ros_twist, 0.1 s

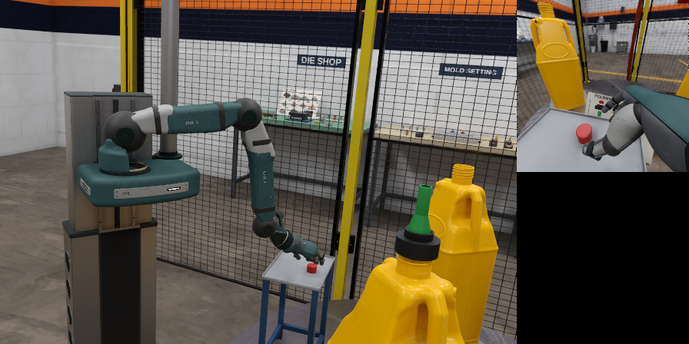R 188 588 790, -36 55 -75, 84 55 0, 45, tips 15 6 124, 15 87 125, 6 43 74. Base. Camera 1325 -381 1458, -81 53 -24, 53 85 6

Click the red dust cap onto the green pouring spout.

twist: {linear: {x: -0.031, y: 0.050, z: -0.070}, angular: {x: 0.00, y: 0.05, z: 0.08}}
gripper: {position: 0.038}
thumb: {thumb_x: 0.000, thumb_y: 0.000, thumb_z: 0.000}
index: {index_x: 0.000, index_y: 0.000, index_z: 0.000}
middle: {middle_x: 0.000, middle_y: 0.000, middle_z: 0.000}
cmd_vel: {linear: {x: 0.000, y: 0.000}, angular: {z: 0.00}}
